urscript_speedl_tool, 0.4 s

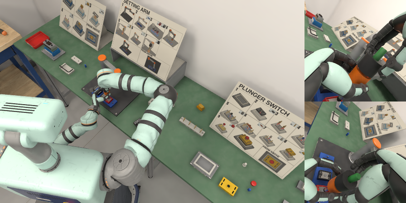R -251 931 684, 0 100 0, -34 0 94, 48, tips 10 8 104, 21 69 106, 5 68 105. L -252 980 684, 75 9 66, 66 0 -75, 25, tips 12 -19 105, 20 -58 105, 5 -57 105. Base. Camera 1089, 0 85 53, 100 0 0

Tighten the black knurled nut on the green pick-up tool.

speedl(in_tool([-0.003, -0.001, -0.122, -0.07, 0.21, -0.65]), a=5) # right
rq_move(75) # right
set_thumb([0.000, 0.004, 0.000]) # right
set_index([0.000, 0.000, 0.000]) # right
set_middle([0.000, 0.000, 0.000]) # right
speedl(in_tool([0.000, 0.000, 0.000, 0.00, 0.00, 0.00]), a=5) # left
rq_move(222) # left
set_thumb([0.000, 0.000, 0.000]) # left
set_index([0.000, 0.000, 0.000]) # left
set_middle([0.000, 0.000, 0.000]) # left
set_base([0.000, 0.000, 0.000])
